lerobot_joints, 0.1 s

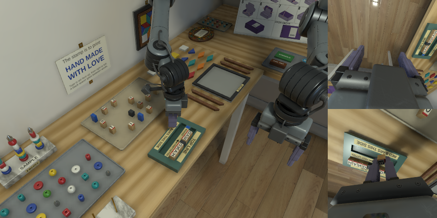R joints 0 13 -37 87 -40 -74 -50, 305 -79 84, 1 0 -100, -80 -60 -1, 19. L joints -15 -9 12 115 -35 -100 21, 330 240 216, 0 0 -100, 0 -100 0, 94. Torso joints 772. Base. Camera 778 247 725, -56 -43 -71, -60 80 -1
{"right_j1.pos": -0.4, "right_j2.pos": 13.2, "right_j3.pos": -37.0, "right_j4.pos": 86.6, "right_j5.pos": -40.3, "right_j6.pos": -74.3, "right_j7.pos": -49.8, "right_grip.pos": 20, "left_j1.pos": -15.2, "left_j2.pos": -9.1, "left_j3.pos": 11.7, "left_j4.pos": 114.9, "left_j5.pos": -34.6, "left_j6.pos": -99.7, "left_j7.pos": 20.5, "left_grip.pos": 100, "t1.pos": 771.8, "forward.pos": 0.0, "left.pos": 0.0, "turn_left.pos": 0.0}

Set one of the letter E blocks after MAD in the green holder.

{"right_j1.pos": 3.9, "right_j2.pos": 14.6, "right_j3.pos": -46.8, "right_j4.pos": 85.9, "right_j5.pos": -47.2, "right_j6.pos": -72.2, "right_j7.pos": -59.3, "right_grip.pos": 12, "left_j1.pos": -15.2, "left_j2.pos": -9.1, "left_j3.pos": 11.7, "left_j4.pos": 114.9, "left_j5.pos": -34.6, "left_j6.pos": -99.7, "left_j7.pos": 20.5, "left_grip.pos": 100, "t1.pos": 771.8, "forward.pos": -0.2, "left.pos": -0.1, "turn_left.pos": 0.0}
